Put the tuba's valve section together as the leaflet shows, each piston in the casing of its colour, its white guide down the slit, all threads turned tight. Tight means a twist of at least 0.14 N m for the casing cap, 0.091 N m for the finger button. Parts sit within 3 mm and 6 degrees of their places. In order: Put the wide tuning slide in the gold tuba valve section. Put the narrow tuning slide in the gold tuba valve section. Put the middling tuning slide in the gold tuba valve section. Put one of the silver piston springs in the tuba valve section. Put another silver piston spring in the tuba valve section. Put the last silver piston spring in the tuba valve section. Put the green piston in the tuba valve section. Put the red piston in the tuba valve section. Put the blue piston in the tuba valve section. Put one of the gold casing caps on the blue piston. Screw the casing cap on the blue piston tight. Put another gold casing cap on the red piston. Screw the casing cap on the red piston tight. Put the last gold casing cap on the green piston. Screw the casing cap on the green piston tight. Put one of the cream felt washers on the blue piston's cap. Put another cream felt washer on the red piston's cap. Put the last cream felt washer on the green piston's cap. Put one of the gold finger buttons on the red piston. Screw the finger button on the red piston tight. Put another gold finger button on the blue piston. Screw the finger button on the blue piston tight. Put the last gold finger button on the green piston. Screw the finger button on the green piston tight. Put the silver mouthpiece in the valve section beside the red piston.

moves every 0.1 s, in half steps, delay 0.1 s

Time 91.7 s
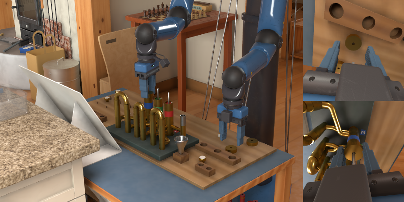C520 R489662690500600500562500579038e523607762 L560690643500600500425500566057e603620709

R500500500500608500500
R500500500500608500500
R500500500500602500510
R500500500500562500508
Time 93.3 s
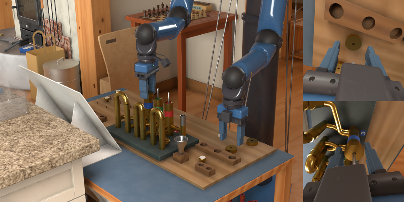C520 R489663690500600500539500592046e523607762 L560690643500600500425500566057e603620709

R500498500500394500500
R500500500500394500500
R500500500500394500500
R500500500502392499500
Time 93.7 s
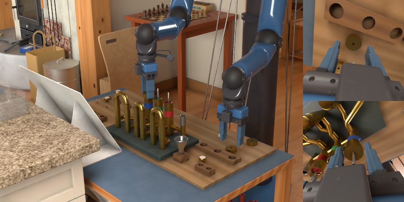C520 R489662690500600500460500592046e523607762 L560690643500600500425500566057e603620709

R500500500502392499500
R500498500500394500500
R501498502500394500500
R501500502500394500500
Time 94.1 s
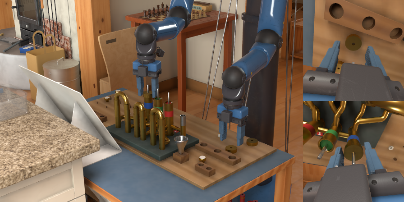C520 R489662690500600500406500533046e523607762 L560690643500600500425500566057e603620709

R500500500500394500500
R500500500500394500500
R500500500500394500500
R500500500500394500500
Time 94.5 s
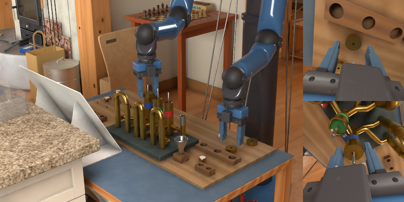C520 R489662690500600500411500454046e523607762 L560690643500600500425500566057e603620709

R500498500500402500460
R500498500500438500460
R500500500500478500460
hold
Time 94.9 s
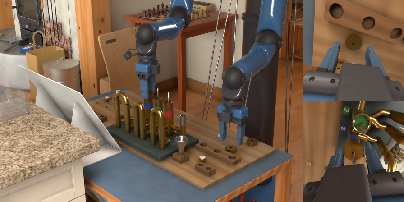C520 R489662690500600500459500409046e523607762 L560690643500600500425500566057e603620709

hold
R500498500500502500460
R500498500500508500500
R500498500500546500500
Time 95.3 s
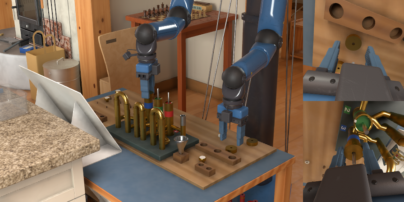C520 R489663690500600500460500408039e523607762 L560690643500600500425500566057e603620709

R500498500500586500500
R500498500500602500500
R500498500498606501500
R500498500498608501500
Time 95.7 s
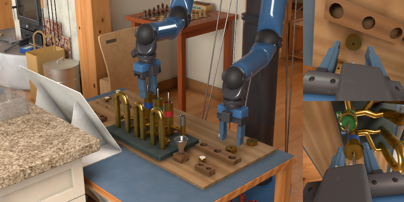C520 R489663690500600500419500442039e523607762 L560690643500600500425500566057e603620709

R500498500500606500500
R500498500500606500500
R499498498501606502500
R499498498501606502500
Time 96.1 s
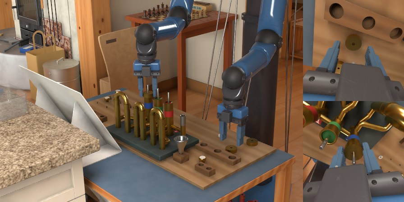C520 R489663690500600500402500520039e523607762 L560690643500600500425500566057e603620709

R499498498498606501500
R499498498499606503500
R499498498501606502500
R499498498500608500500
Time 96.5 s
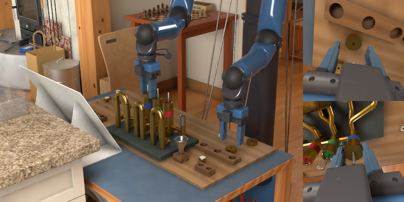C520 R489663690500600500447500585039e523607762 L560690643500600500425500566057e603620709

R498498501500606500500
R498498501501606502500
R498498501501608502500
R498498501500606500500
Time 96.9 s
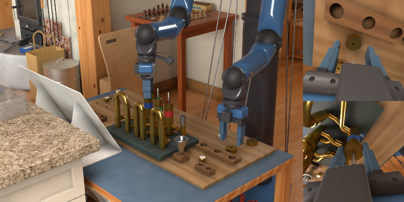C520 R489663690500600500526500597039e523607762 L560690643500600500425500566057e603620709

R498498501500606500500
R498498501501606502500
R498498501500606500500
R498498501500608500500
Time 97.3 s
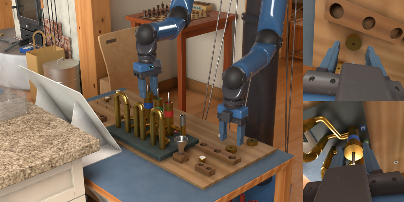C520 R489663690500600500588500547039e523607762 L560690643500600500425500566057e603620709

R498498501500600500500
R498498501500560500500
R501498502500520500500
hold
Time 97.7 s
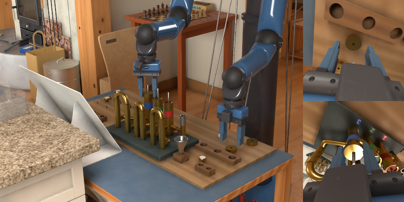C520 R489663690500600500598500482039e523607762 L560690643500600500425500566057e603620709

hold
R499498503500500500510
R499498503500500500508
hold
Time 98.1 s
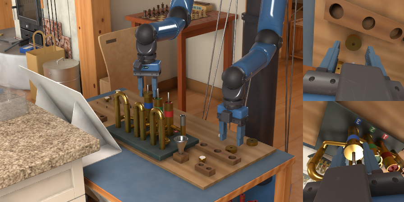C520 R489663690500600499598500480039e523607762 L560690643500600500425500566057e603620709

hold
R500500500502492499500
R502500499502454499500
R502500499500414500500
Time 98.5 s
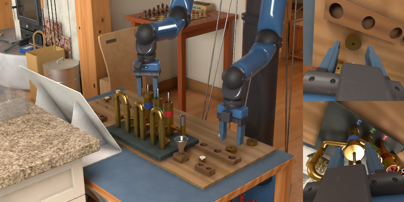C520 R489663690500600500599500488047e523607762 L560690643500600500425500567057e603620709

R500500500500398500500
R500500500500394500500
R500500500500394500500
R501500502500394500500
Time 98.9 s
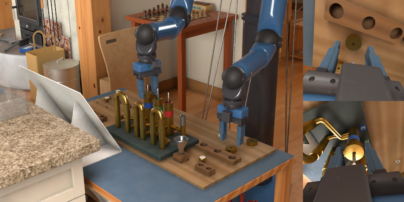C520 R489663690500600500579500561047e523607762 L560690643500600500425500566057e603620709

R501500502500394500500
R500498500500394500500
R500498500499394498500
R500500500499392498500
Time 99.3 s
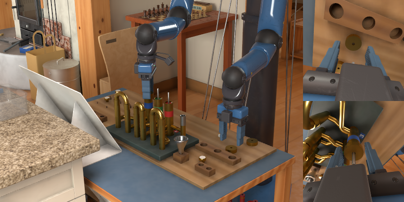C520 R489663690500600500510500599047e523607762 L560690643500600500425500566057e603620709

R500500500500392500500
R500498500500394500500
R500498500500394500500
R500500500500394500500
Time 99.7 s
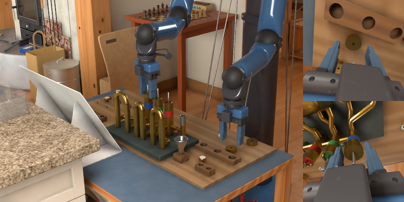C520 R489663690500600500434500575047e523607762 L560690643500600500425500566057e603620709

R500500500500394500500
R500500500500394500500
R501500502500394500500
R501498502500394500500
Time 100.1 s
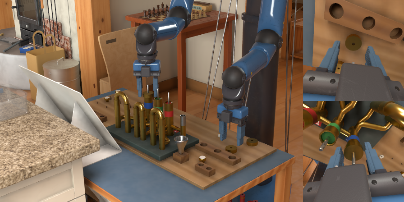C520 R489663690500600500400500503047e523607762 L560690643500600500425500566057e603620709

R500498500500394500500
R500500500500394500500
R500500500500394500500
R500500500500400500460
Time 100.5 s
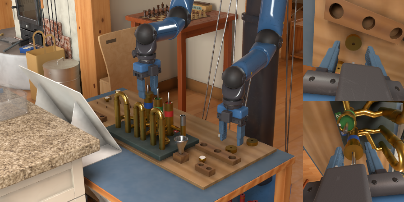C520 R489663690500600500429500429047e523607762 L560690643500600500425500566057e603620709

R500500500500438500460
R500500500500480500460
hold
R500498500498500501461
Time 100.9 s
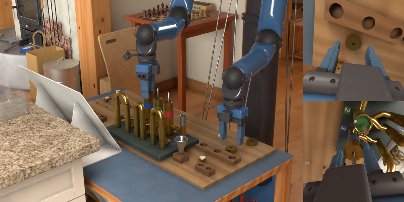C520 R489663690500600500461501408039e523607762 L560690643500600500425500566057e603620709

hold
R500498500500508500500
R500498500500546500500
R500498500498586501500
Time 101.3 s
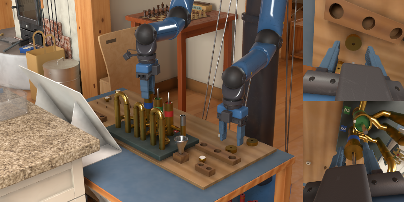C520 R489663690500600500454500411038e523607762 L560690643500600500425500566057e603620709

R500498500498604501500
R500498500500606500500
R500498500500606500500
R500498500501606502500
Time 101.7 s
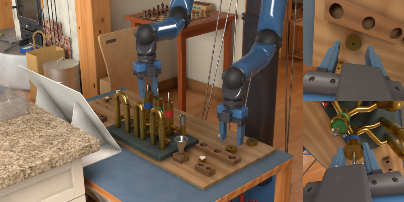C520 R489663690500600500405500469038e523607762 L560690643500600500425500566057e603620709

R500498500501606502500
R500498500501606502500
R500498500501608502500
R500498500501608502500
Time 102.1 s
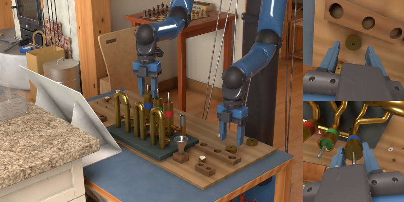C520 R489663690500600500413500549038e523607762 L560690643500600500425500566057e603620709

R500498500501606502500
R500498500501606502500
R500498500501606502500
R498498501501606502500
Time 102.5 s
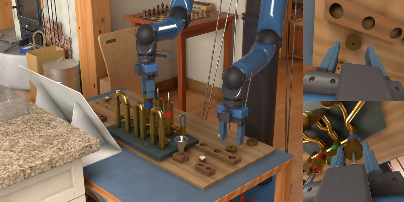C520 R489663690500600500476500597038e523607762 L560690643500600500425500566057e603620709

R498498501501606502500
R498498501501606502500
R500498500503608501500
R500498500502608499500
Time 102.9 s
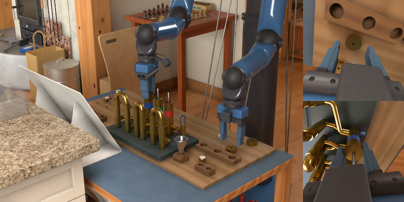C520 R489663690500600500554500584038e523607762 L560690643500600500425500566057e603620709

R500498500500606500500
R498498501500606500500
R500498500500606500500
R500498500500598500500
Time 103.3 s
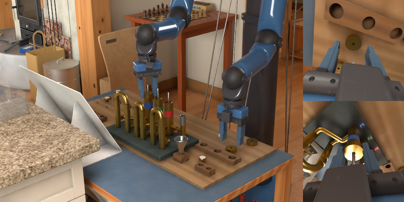C520 R489663690500600500598500518038e523607762 L560690643500600500425500566057e603620709

R500498500500562500500
hold
hold
hold
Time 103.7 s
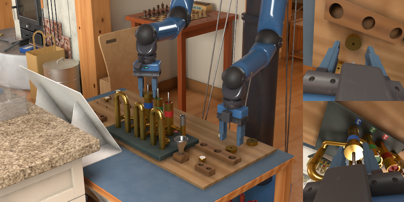C520 R489663690500600500598500481038e523607762 L560690643500600500425500566057e603620709

hold
hold
hold
R500496500
hold
hold
R500496500500500500510
R500496500500500500508
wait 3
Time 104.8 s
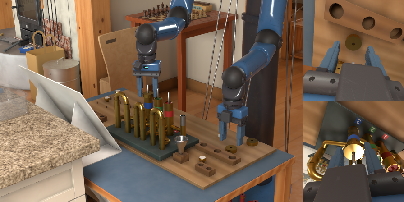C520 R489662689500600500598500481048e523607762 L560690643500600500425500566057e603620709

hold
R501502502500476500500
R501500502500432500500
R501500502500402500500
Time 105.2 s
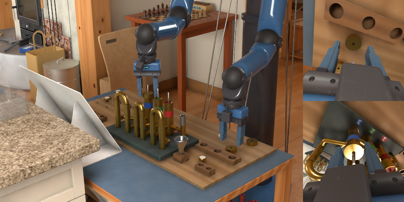C520 R489663690500600500600500496046e523607762 L560690643500600500425500566057e603620709

R500500500502392499500
R500500500502392499500
R500498500500392500500
R501500502500390500500
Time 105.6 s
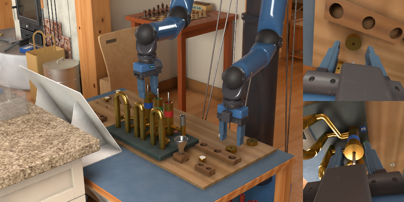C520 R489663690500600500572500570046e523607762 L560690643500600500425500566057e603620709

R501500502500392500500
R500500500499392498500
R500498500499392498500
R500498500500392500500
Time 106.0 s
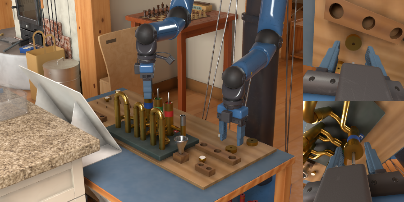C520 R489663690500600500496500600046e523607762 L560690643500600500425500566057e603620709

R500500500500392500500
R500500500500392500500
R500498500500392500500
R500498500500392500500
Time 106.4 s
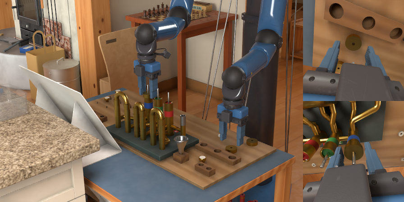C520 R489663690500600500424500565046e523607762 L560690643500600500425500566057e603620709

R500500500500390500500
R501500502500390500500
R500500500500392500500
R500500500500392500500
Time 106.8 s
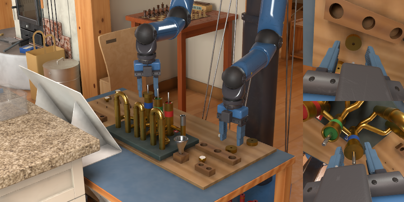C520 R489663690500600500401500486046e523607762 L560690643500600500425500566057e603620709

R500498500500392500500
R501498502500392500500
R500500500500392500500
R500500500500392500500
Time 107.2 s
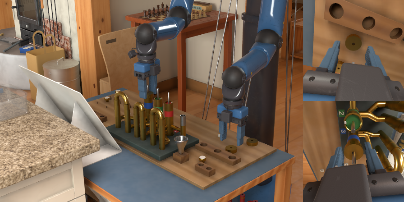C520 R489662690500600500443500418046e523607762 L560690643500600500425500566057e603620709

R500500500500392500500
R501500502500416500460
R500500500500460500460
R500498500500492500460
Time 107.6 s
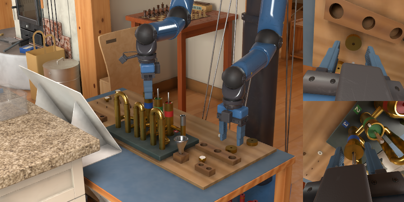C520 R489663690500600501508501400046e523607762 L560690643500600500425500566057e603620709

hold
R500500500498500501460
R500500500498500501490
R500500500500524500490
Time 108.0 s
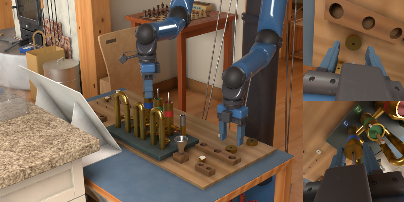C520 R489662690500600500509500400039e523607762 L560690643500600500425500566057e603620709

R500500500500568500490
R500500500500598500500
R500500500500606500500
R500500500498606501500
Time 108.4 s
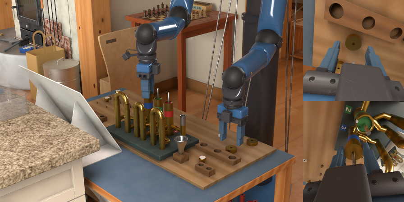C520 R489662690500600500456500410038e523607762 L560690643500600500425500566057e603620709

R500500500500606500500
R500500500500606500500
R500500500498606501500
R500500500500606500500
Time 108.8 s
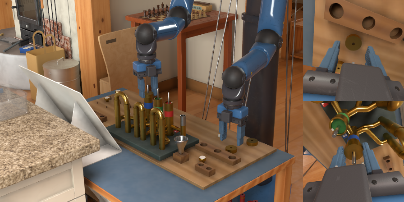C520 R489663690500600500404500471038e523607762 L560690643500600500425500566057e603620709

R500500500500606500500
R500500500501606502500
R500500500501606502500
R500500500501606502500
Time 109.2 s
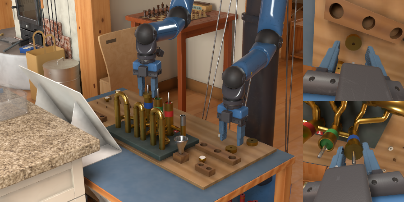C520 R489663690500600500413500550038e523607762 L560690643500600500425500566057e603620709

R500500500501606502500
R500500500501608502500
R500500500501606502500
R500500500501606502500
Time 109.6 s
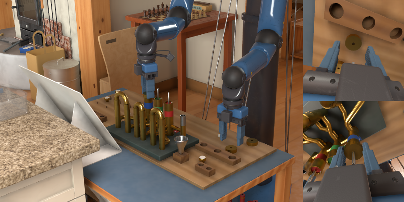C520 R489663690500600500477500597038e523607762 L560690643500600500425500566057e603620709

R500500500500606500500
R500500500500606500500
R500500500500608500500
R500500500500608500500
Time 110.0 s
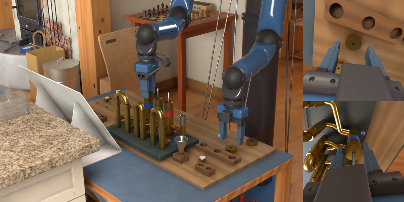C520 R489663690500600500555500584038e523607762 L560690643500600500425500566057e603620709

R500500500500608500500
R500500500500584500500
R498500501500540500500
hold
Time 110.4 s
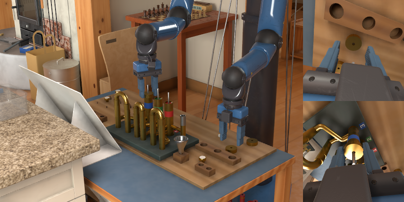C520 R489663690500600500594500533039e523607762 L560690643500600500425500566057e603620709

hold
R498500501500504500510 L500520500
R498500501500504500504 L501540502
L501540502
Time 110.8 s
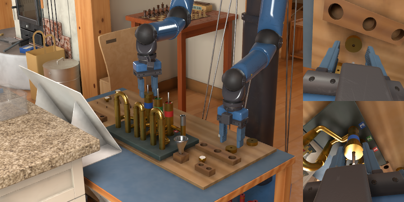C520 R489663690500600500595500531039e523607762 L560693643500600500425500566057e603620709

L500528500500500500460
R501500502 L500514500500500500460
L500502500500500500460
L500498500500500500460
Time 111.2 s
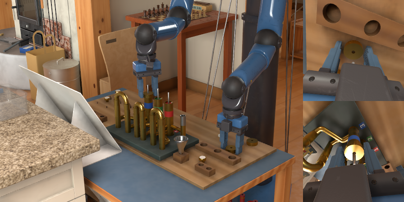C520 R489663690500600500595500530043e523607762 L560698643500600500425500567043e602619707

L500498500500500500490
L501500502500500500490
R500496500 L501500502500500500490
R500476500
R500456500
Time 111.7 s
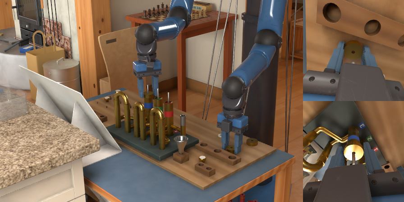C520 R489663690500600500595500530043e523607762 L560698643500600500425500566039e602619707

R498446504500496500500
R494452513502488499492
R480494542502458499500
R464540569500428500500
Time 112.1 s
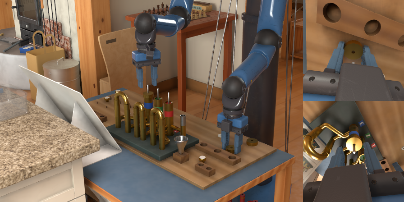C520 R489652691500600500594500534043e523607762 L560698643500600500425500566039e602619707

R460560577500410500500 L498498501
R462560573500402500500
R466558568500400500500
R468558564500400500500
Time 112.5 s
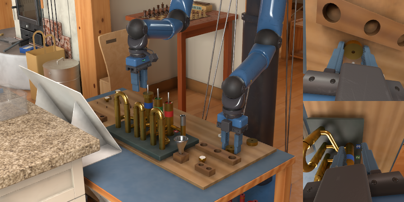C520 R480663706500600500555500584035e523613774 L560698643500600500425500566039e602619707

R469558561501400502500
R469560561501400502500
R468568564500402500500
R467570563500408500500
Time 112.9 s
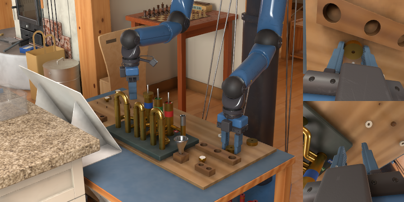C520 R473676720500600500482500598035e524616782 L560698643500600501425499566039e602619707

R476560547500432500500
R487544528498458501500
R496524512499480503500
R499506503501494502500
